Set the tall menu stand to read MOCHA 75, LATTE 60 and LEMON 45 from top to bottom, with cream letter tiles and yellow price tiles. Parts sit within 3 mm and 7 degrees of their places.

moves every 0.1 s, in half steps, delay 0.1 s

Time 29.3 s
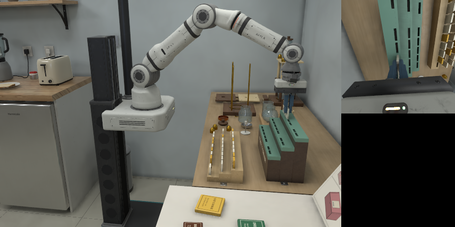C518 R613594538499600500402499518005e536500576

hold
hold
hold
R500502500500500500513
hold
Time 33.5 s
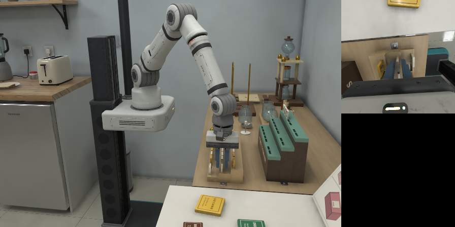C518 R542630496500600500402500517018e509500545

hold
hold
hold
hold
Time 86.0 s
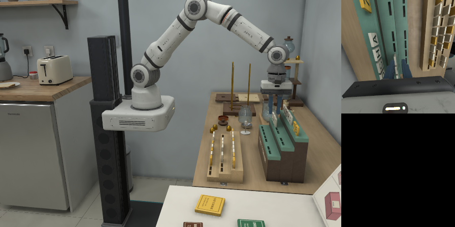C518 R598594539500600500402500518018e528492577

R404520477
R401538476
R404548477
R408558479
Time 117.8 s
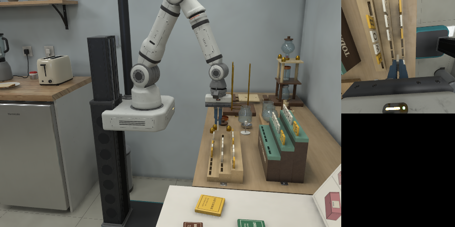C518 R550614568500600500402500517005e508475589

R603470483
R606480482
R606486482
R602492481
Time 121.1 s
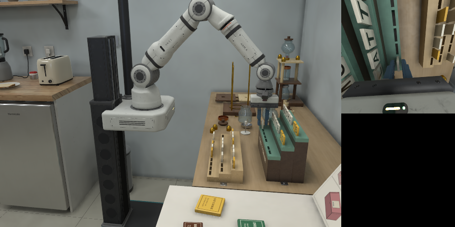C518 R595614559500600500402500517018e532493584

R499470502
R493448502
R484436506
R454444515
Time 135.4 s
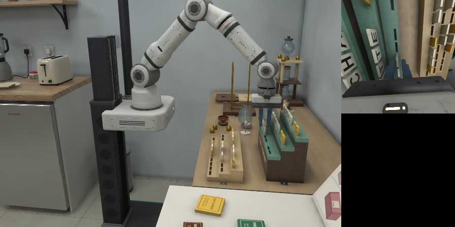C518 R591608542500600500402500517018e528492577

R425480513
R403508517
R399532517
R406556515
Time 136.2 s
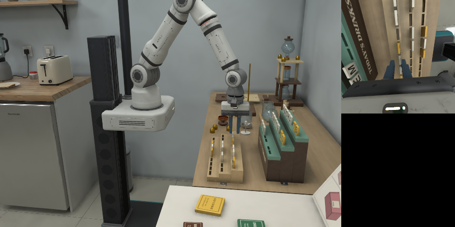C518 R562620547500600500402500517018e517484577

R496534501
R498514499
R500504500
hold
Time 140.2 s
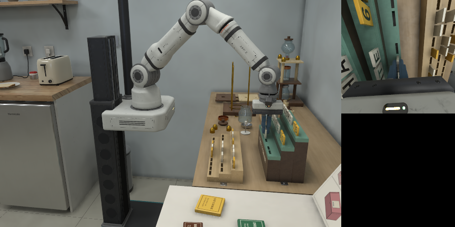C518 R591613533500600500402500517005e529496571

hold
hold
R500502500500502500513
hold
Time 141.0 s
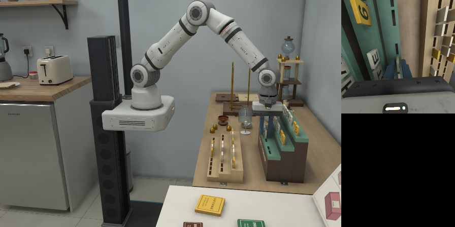C518 R591614533500600500402500518018e530497571

R500488500
R498474499
R496456499
R492448498
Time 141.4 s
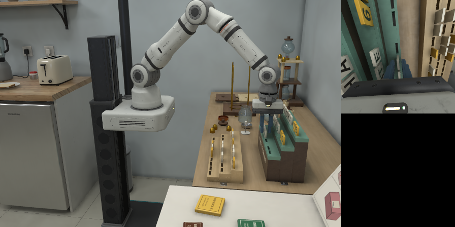C518 R590611533500600500402500518018e529496571

R472454489
R446470479
R419492469
R408512466
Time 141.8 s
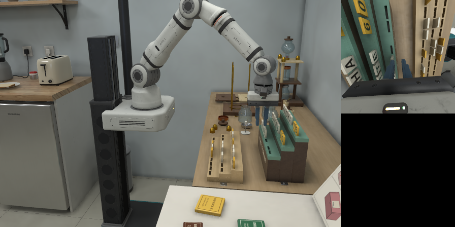C518 R583603530500600500402500518018e523490572

R404530467
R407544468
R421556472
R436568477
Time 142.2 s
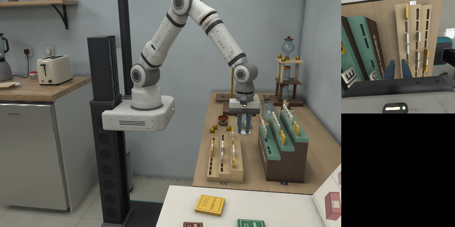C518 R564610523500600500402500518018e515487568

R458570485
R480562492
R494544498
R500528500
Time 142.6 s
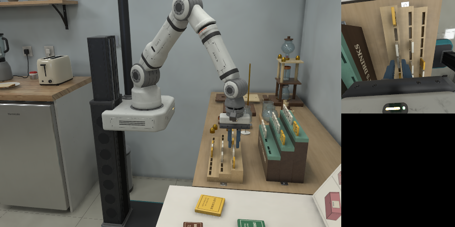C518 R557623521500600500402500518018e516491562

R500512500
hold
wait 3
R500500500500500500482
hold
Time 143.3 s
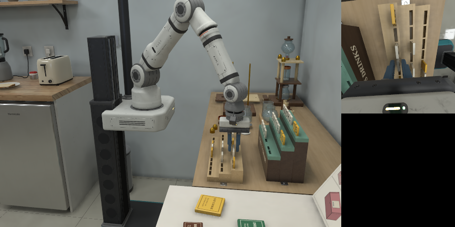C518 R557626521500600500402500518018e517493560

hold
hold
hold
hold
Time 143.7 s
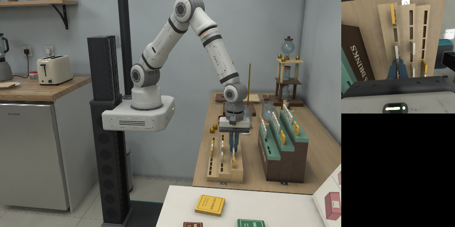C518 R557626521500600500402500518005e517493560

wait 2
R500488500
R500476500
R502452501
R506434502
R526424504
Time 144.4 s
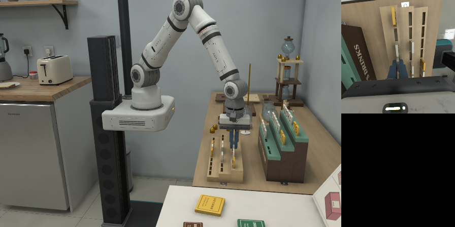C518 R557621521500600500402500518005e515491562

R548428506
R575446508
R591462509
R597482510
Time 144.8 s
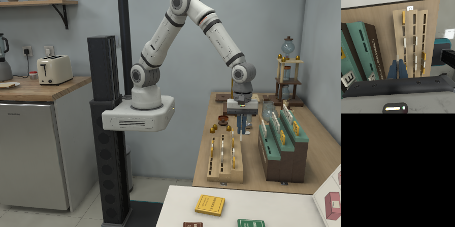C518 R566607522500600500402500518005e514487568

R593494509
R579508509
R560516508
R534518504
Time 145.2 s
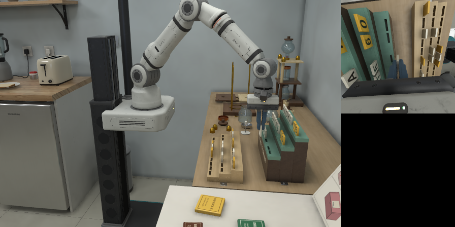C518 R584605523499600500402499518005e524493568

R515516500
R502510499
R500504500
hold
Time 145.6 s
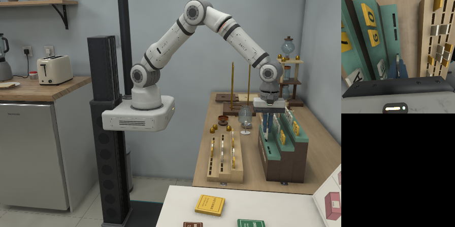C518 R589608524500600500402500518005e527496568

hold
R500506500
R500512500
R500518500
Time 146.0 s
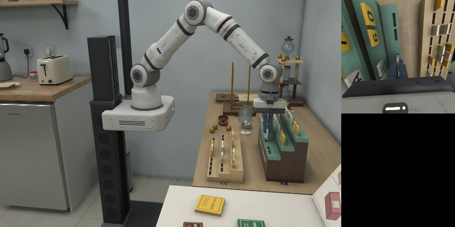C518 R589609524500600500402500518005e527497567

R500520500
R498520499
R500518500
R500510500
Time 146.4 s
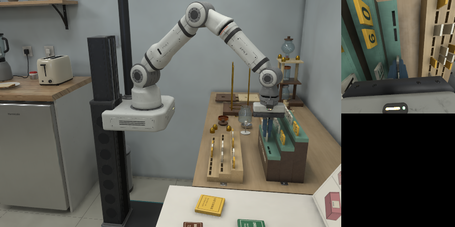C518 R589613524500600500402500518005e529498567

R500504500
hold
hold
R500502500500500500513
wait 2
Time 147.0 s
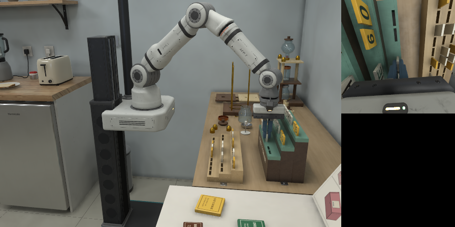C518 R589614524500600500402500518006e529499566

hold
hold
hold
R500484500
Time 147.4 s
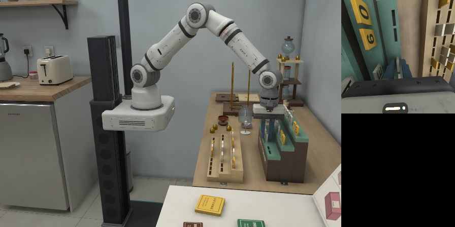C518 R589615524500600500402500518018e529499566

R498468501
R493446504
R483436509
R455446524
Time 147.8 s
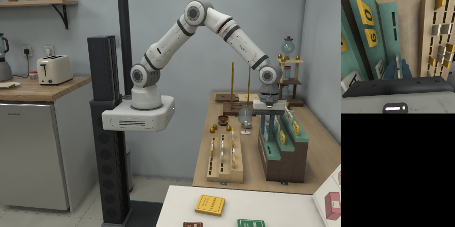C518 R589609524500600500402500518018e527496568

R425466540
R405490553
R397510557
R397528557
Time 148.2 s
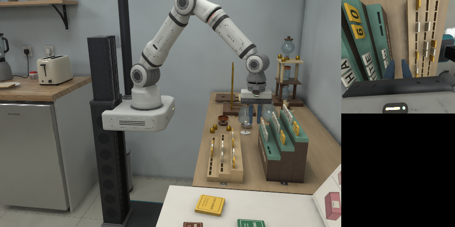C518 R576601531500600500402500518018e517485574

R400540553
R405552553
R410562550
R422576543
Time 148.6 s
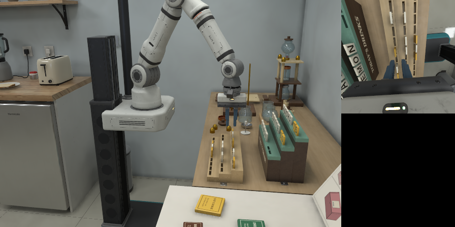C518 R555609543501600500402501518018e508479578

R435584537
R457586525
R478576512
R491556503
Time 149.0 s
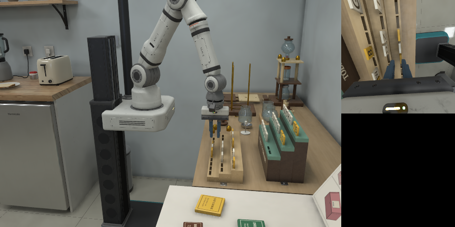C518 R542625550500600500402500518018e512482574

R496536501
R500516500
hold
hold
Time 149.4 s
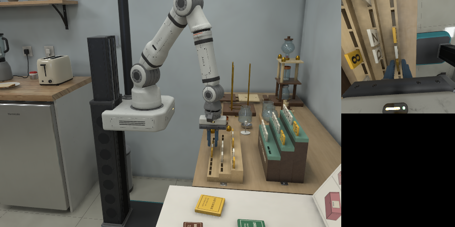C518 R540634551500600500402500518018e517488570

hold
R500500500500500500482
hold
hold
hold
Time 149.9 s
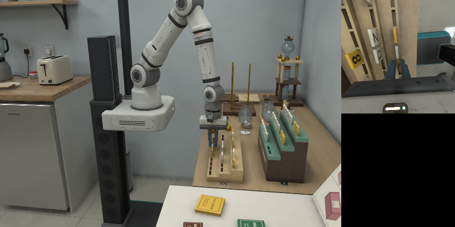C518 R541634551500600500402500518009e517488570

hold
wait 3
R500488500
R500472500
R500446500
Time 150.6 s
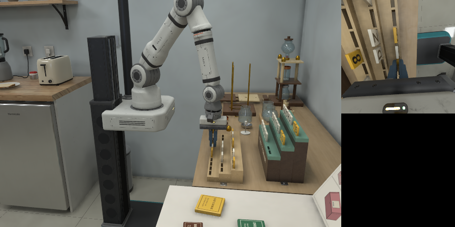C518 R541633551500600500402500518005e517487570

R501424498
R512410489
R524408476
R544420457
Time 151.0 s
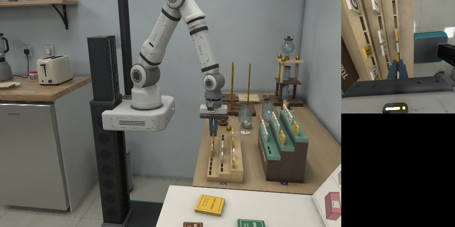C518 R541619550500600500402500518005e508479577

R560436441
R571454432
R574466428
R577476425
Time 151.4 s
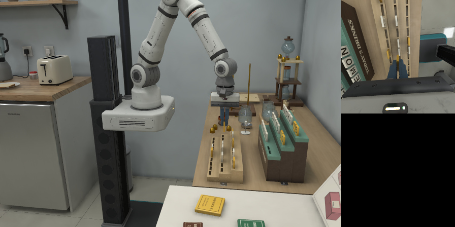C518 R553606539500600500402500518005e505477578

R578484423
R578492423
R578498423
R576506427
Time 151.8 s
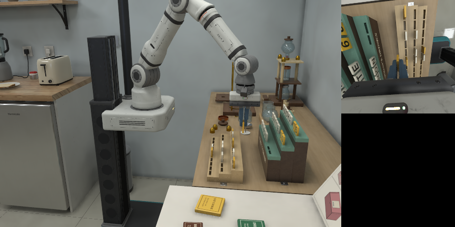C518 R568602524500600500402500518005e514485570

R571514430
R559522443
R545526455
R526526475
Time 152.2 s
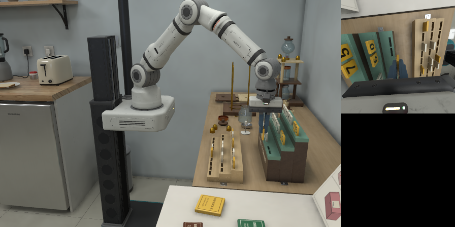C518 R583604510499600501402499518005e523497561

R511522491
hold
hold
R500500500
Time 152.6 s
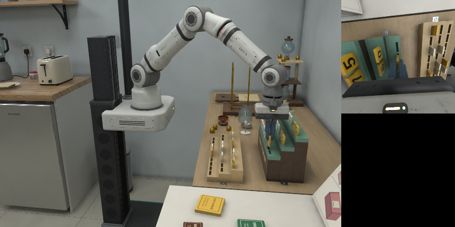C518 R586609506500600500402500518005e526502558

hold
hold
R498506499
R498512499
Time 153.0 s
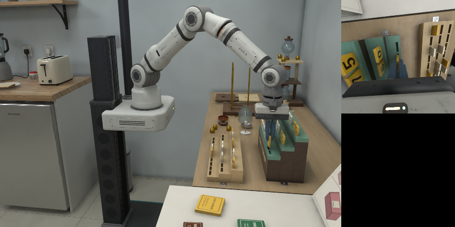C518 R586609506500600500402500518005e526502558

R500518500
R500520500
R500520500
R500518500
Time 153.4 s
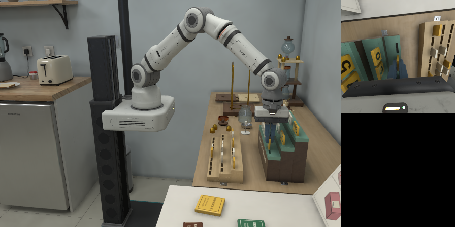C518 R586612506500600500402500518005e527504558

R500512500
hold
hold
R500502500500500500513
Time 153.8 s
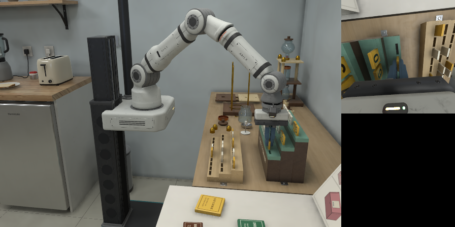C518 R586614506500600500402500518005e528505557

hold
hold
hold
hold
hold
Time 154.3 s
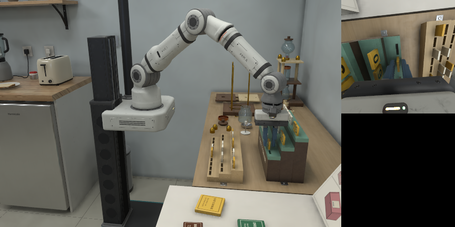C518 R586615506500600500402500518018e528505557

hold
hold
R499486502
R498468501
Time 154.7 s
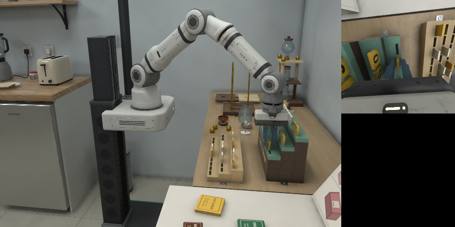C518 R586615506500600500402500518018e528505557

R493446504
R483436509
R455446524
R425464540
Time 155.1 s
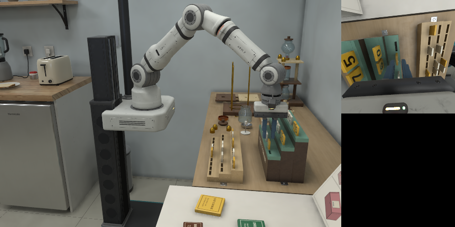C518 R585606507500600500402500518018e524499560

R405490553
R397510557
R398530555
R400540553
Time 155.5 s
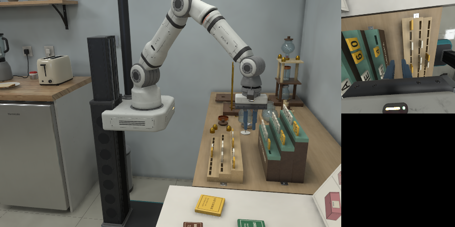C518 R567602517500600500402501518018e514487567

R405550553
R410560550
R422576543
R435586535
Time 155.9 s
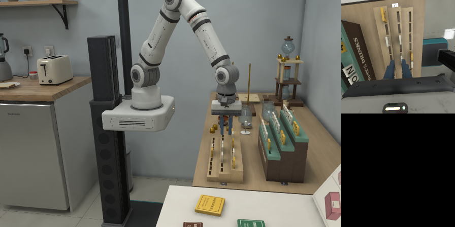C518 R548612528500600500402501518018e507482569

R455586524
R475576513
R490556505
R498536499
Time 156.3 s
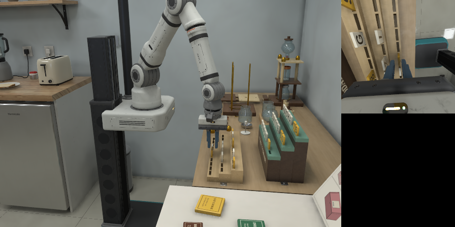C518 R538629533500600500402500518018e510487563

R500516500
hold
hold
hold
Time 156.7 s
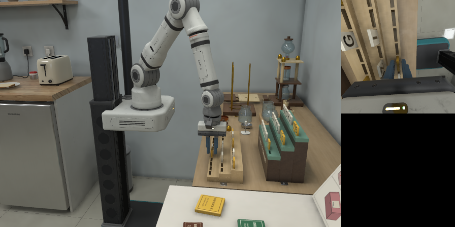C518 R537634533500600500402500518018e513490560

R500500500500500500482
hold
hold
hold
hold
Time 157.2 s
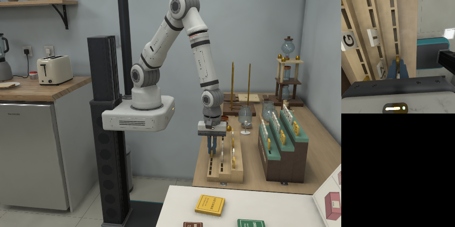C518 R537634533500600500402500518006e513490560

hold
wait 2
R501484498
R501468498
R500440500
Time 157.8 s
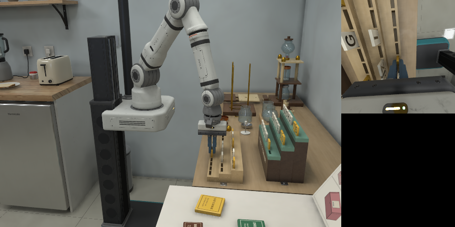C518 R538632533500600500402500518005e512490561

R502422499
R521408485
R540408470
R562416454
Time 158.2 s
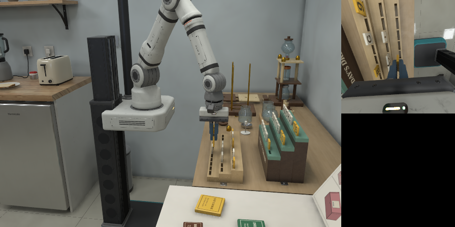C518 R540616531500600500402500518005e505482568

R574428443
R584440437
R587448434
R589456433
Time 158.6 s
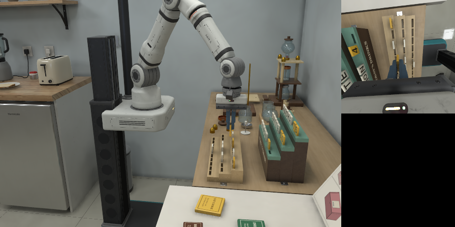C518 R555602520500600500402500518005e506481570

R592462430
R594474430
R592486432
R578508442
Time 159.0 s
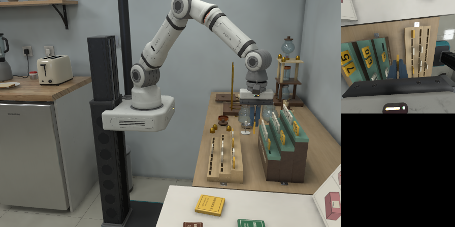C518 R574595506499600500402499518005e515490563

R560530453
R533554474
R512564489
R501554498
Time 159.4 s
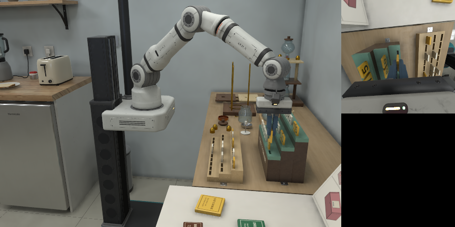C518 R585602498500600500402500518005e524502556

R498534499
R499516502
hold
hold
